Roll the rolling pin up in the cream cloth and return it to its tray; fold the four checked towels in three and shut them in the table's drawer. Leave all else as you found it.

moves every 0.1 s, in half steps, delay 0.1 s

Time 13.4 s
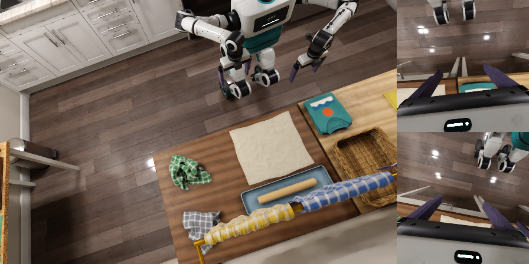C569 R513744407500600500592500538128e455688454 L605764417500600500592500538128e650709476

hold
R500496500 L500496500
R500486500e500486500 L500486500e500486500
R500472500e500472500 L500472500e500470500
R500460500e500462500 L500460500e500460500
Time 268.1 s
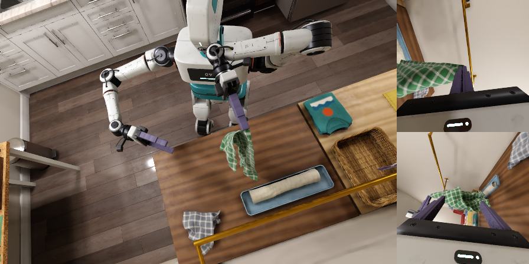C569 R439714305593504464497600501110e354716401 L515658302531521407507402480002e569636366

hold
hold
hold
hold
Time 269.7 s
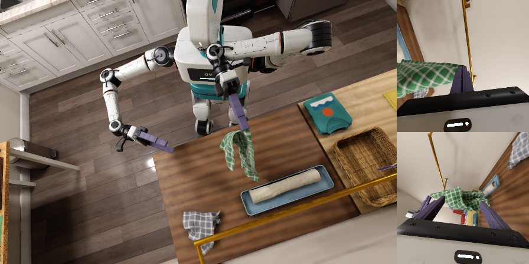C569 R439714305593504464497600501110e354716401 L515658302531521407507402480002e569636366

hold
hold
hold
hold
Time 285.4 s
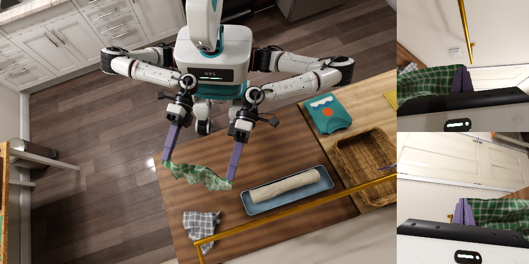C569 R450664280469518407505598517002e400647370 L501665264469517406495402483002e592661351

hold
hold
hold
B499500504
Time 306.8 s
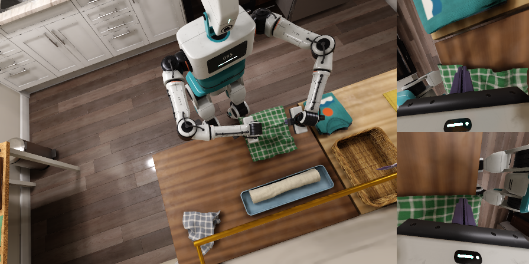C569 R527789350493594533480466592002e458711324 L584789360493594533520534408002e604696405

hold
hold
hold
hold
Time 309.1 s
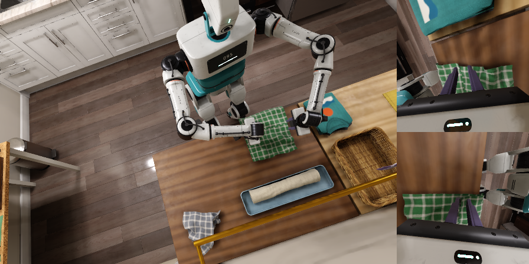C569 R529784342495596526479473594031e458706324 L586784352494596527521527406031e602692404

R518470443480492497500 L501470448480492495500e497482501
R517476438480492495503 L501478448480492495503e496486499
R514488439482494496500 L501488448482494496500e493492496
R515498444486498497500 L500496451486498497503e489498490
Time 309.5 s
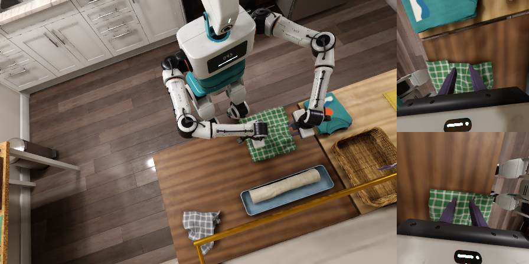C569 R532779329496599513473487595039e460701324 L586779341497599512527513405039e601689403

R516504446487500495500 L500504456488500498500
R516508448487500495505 L502510456489500496500
R513516450489500496500 L502516456487500495500
R514518452489500496500 L500518458487500495500
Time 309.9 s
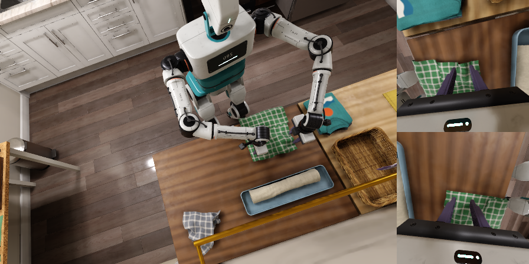C569 R536780318499600504473496596044e463701325 L587780331499600504527504404042e598691400

R510514470 L500512475
R504506489496500499500 L499504491498500499503
hold
hold
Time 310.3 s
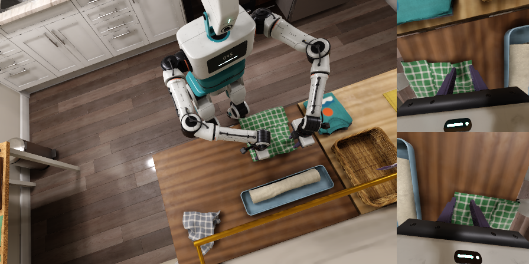C569 R537782314500600500473500596044e464702325 L586782328500600501527501404042e597693398

hold
hold
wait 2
R503530499 L499532496
R503560497 L498560493
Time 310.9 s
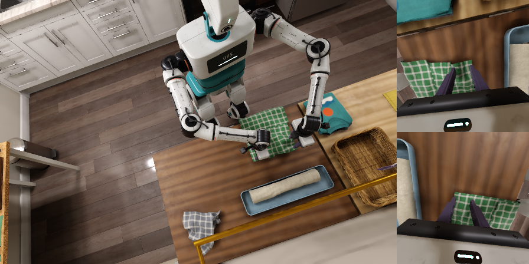C569 R537783314500600500473500596044e464703326 L587783328500600500528500404045e597694398

R501558496e511526504 L497558497500500500500
R501536498e508510503 L499534497e495514496
R500514500e504504501 L500516500e496504499
R500504500500500500492 L500506500500500500490e499500502
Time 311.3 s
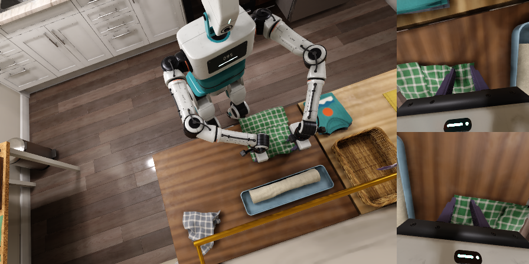C569 R537793313500600500473500596044e466707326 L586793327500600500528500404045e595699396

L499502502e501498503
R499502502500500500490 L499502502500500500490
R499502504 L499502504
R498502506500500500490 L500502506
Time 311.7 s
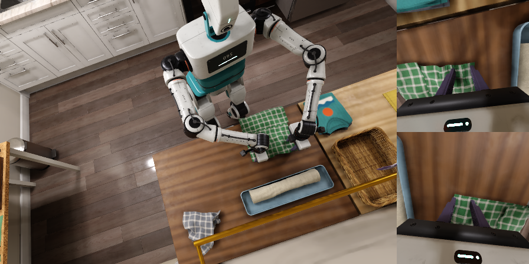C569 R537793313500600500473500596034e465707326 L586793327500600500528500404037e595699397

R497502508500500500490 L499502508500500500490
R497502508500500500490 L497502508500500500490
R497502508500500500490 L497502508500500500490
R497502508500500500490 L497502508502500501490
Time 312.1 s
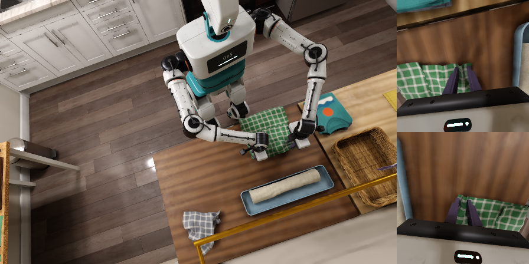C569 R537793315500600500473500596015e465707326 L585793328500600500528500404016e597698398

R499502504500500500493 L500502506502500501493
R499502502
R499502502502500501497 L500502500500500500497
hold
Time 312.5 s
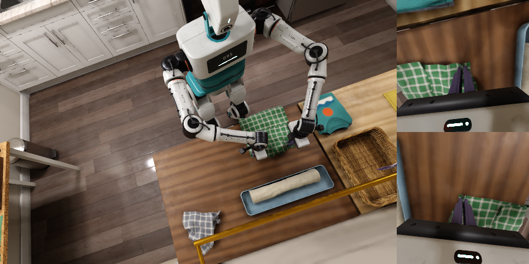C569 R537793316500600500472500596003e464707326 L585793330500600500528500404003e597698398

hold
R500502500
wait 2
R499486504494500500500 L501486503494500500500
R499470508490500499500 L504470508490500499500
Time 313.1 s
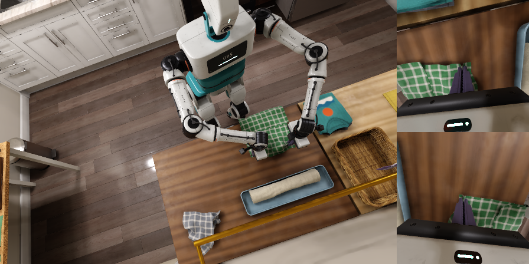C569 R536792316500600499472501596003e464706326 L585792330500600499528499404003e598696399

R499462510487500495500 L504462512489500496500
R497462514489502496500 L501464515489502496500
R496466518489502496500 L500466519489502496500e524460536
R497468522489500496500 L500466523488500498500e523460538
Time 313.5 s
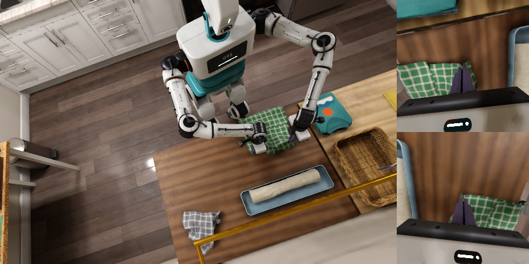C569 R536784319503599490473511596003e460701324 L586784333504599489527489404003e604688407

R495468528488500498500 L498466529488500498500
R493468533486500497500 L497468535486500497500
R493468540484500497500e501468503 L495468540487500495500
R491470545486500497500e505468504 L493470546487500495500
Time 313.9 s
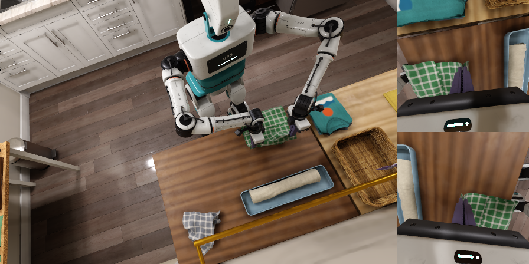C569 R534777326506598479474522594003e459694324 L585777340506598479526478406003e610681417

R490476547486500497500e507472504 L492476548487500495500e529488558
R490486547487500495500 L492484548486500497500e530508559
R490494547487500495500 L494494549488500498500
R489500549488500498500 L492500548489500496500
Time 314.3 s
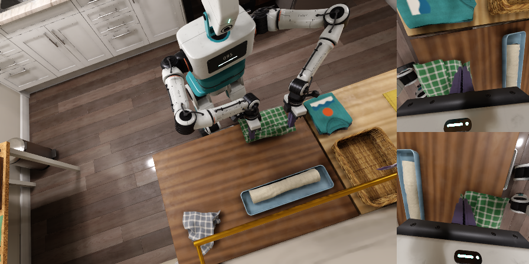C569 R532773337509595469475532591003e461690325 L583773351509595469526468409003e616680430

R489506549488500498500 L492506548489500496500e520520545
R491508545488500498500 L492510548489500496500e524532548
R491510544488500498500 L493512546488500498500e521532550
R492514542491500497500 L493512540490500499500e512526538
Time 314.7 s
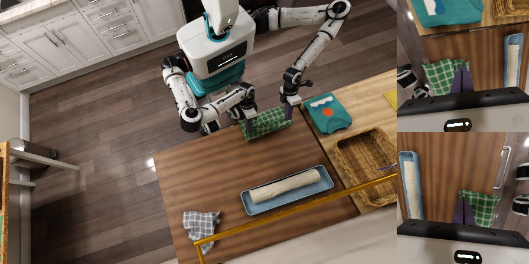C569 R530775347511591460475541588003e468690328 L581775361511591460525459412003e620685440

R494518536494500498500 L492518535494500498500e511530529
R493522532496500499500 L493522532e509536522
R494526530 L495526528498500499500
R495530528 L495532528
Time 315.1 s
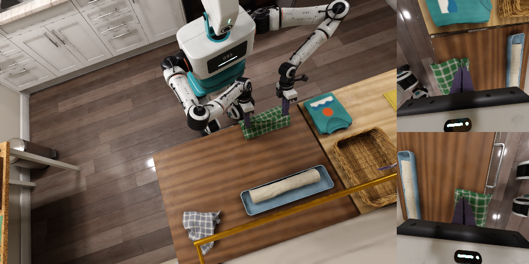C569 R529780354512590457476545586003e474693330 L580779368512590457524456414003e622692446

R494536523 L494538523498500499500
R496536518498500499500 L496538518e504534508
R499522510 L496524511e504524508
hold
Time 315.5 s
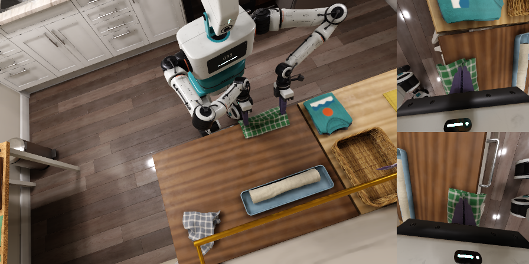C569 R528786358512589456476545586003e478698332 L579786372512589457524455414003e623698447

R500500500
hold
hold
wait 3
R498502506508500503511 L499502504508500503511
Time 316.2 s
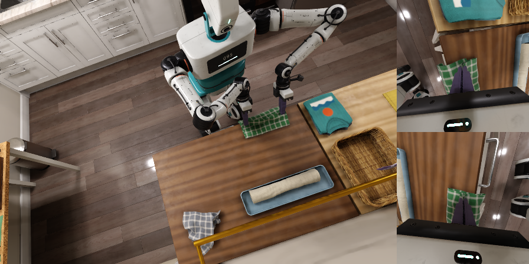C569 R528786358512589457476545586003e478698332 L579786373512589457524455414003e623698447

R496504511515498505524 L497504509515500505524
R495506513519498506500 L495504513520498505500
R495508513521498505530 L497506514521498505517
R495510513525498507500e472506488 L497510516525498507500
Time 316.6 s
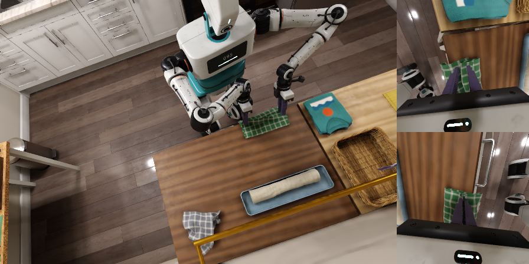C569 R527787361509594467474534590024e473699329 L578787375510594467526466410032e622695444

R495514515529498508506 L496514518529498508506
R497514516531500508500 L496514518531500508500
R496510518529500508500 L494512519528500510500
R496506518520500505500 L493506521519500506500
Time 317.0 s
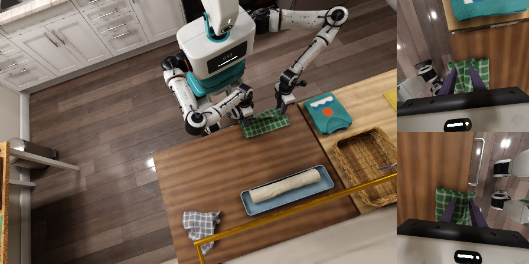C569 R526790364504599488472512595039e467702327 L577790378504599488528488405038e621693437

R496502518509500503500 L493502521509500503500
R494502523 L494502523504500501500e501494504
R492502525502500501500 L493502527502500501500
R491502526504500501500 L492500529502500501500
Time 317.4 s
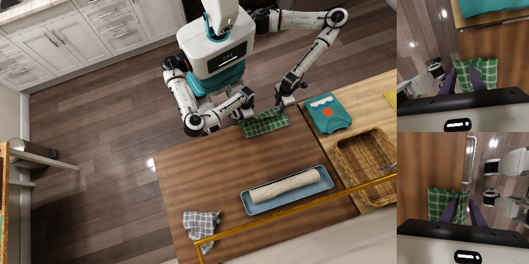C569 R525791368501600495471505596039e467703327 L576791383501600495529495404038e621693438

R490502528504500501500 L490500530504500501500
R492500529504500501500 L490500528504500501500
R493500525504500501500 L493500527504500501500
R493500521504500501500 L494502523504500499500
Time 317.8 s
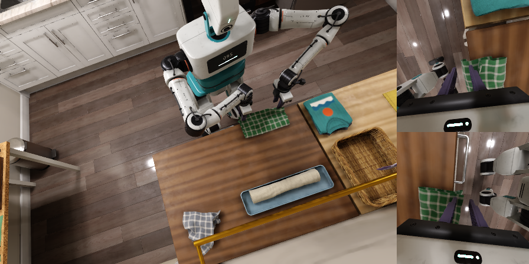C569 R523791374500600498471502596039e469704327 L574791390500600498529498404038e622693441

R494498517504500501500 L494498519504500499500
R496484511 L495484513504500501500
R497466509 L497466509
R498446506 L497446508
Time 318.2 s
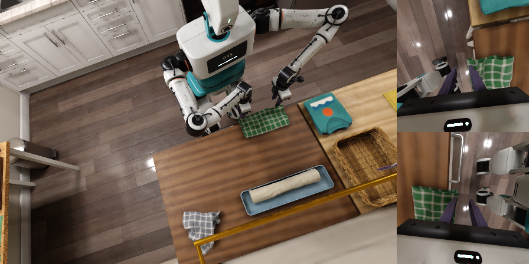C569 R522788378500600500471500596039e469703327 L573788393500600500529500404038e622692443

R499436504e494456498 L499436504
R499456502 L499458502
L499486502
L500500500
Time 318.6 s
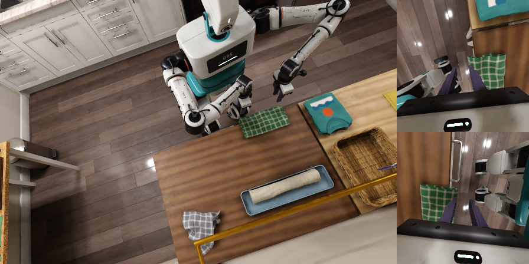C569 R521778379500600500471500596039e468697327 L572778394500600500529500404038e622688446

hold
hold
B500500499
B501500491
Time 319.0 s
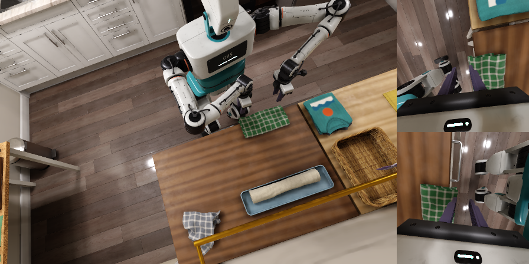C569 R521778378500600500471500596039e468697327 L572778394500600500529500404038e622688446

B502500478
R498500499 B503500463
L499500497 B504500450
R499500497 B505500440
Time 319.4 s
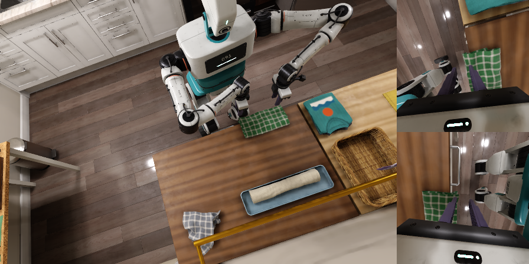C569 R516778374500600500481500598039e457697329 L568778385500600500519500402038e622688431

R499500497 B506500433
B507499429
L498500499 B506499428
B506499431
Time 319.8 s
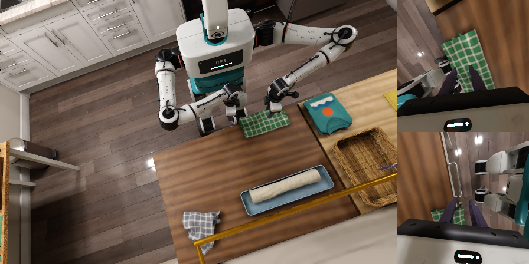C569 R502778367500600500503500600039e436697335 L555778366500600500497500400038e618688400

B505500436
L502500501 B505500445
B504500456
B503500469
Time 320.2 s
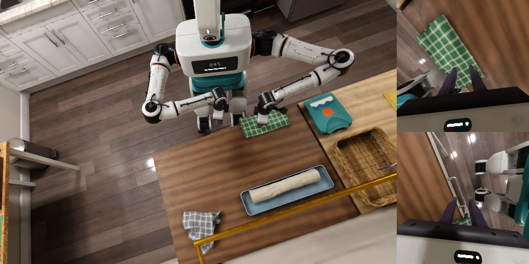C569 R490778363500600500519500598039e419697343 L543778353500600501481501402038e611688376

R502500501 B501500483
L501500503
hold
L502500501
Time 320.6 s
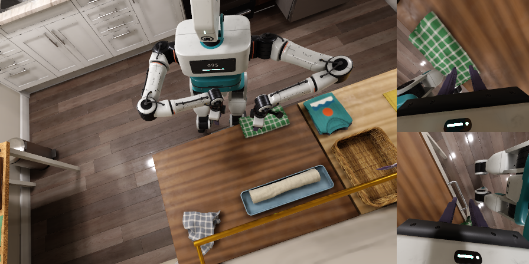C569 R489778363500600500522500597039e417697345 L541778352500600500478500403038e609688372

hold
hold
R470482483498500493500 L481484476489498502500
R439464468497500484503 L460470450477498505500
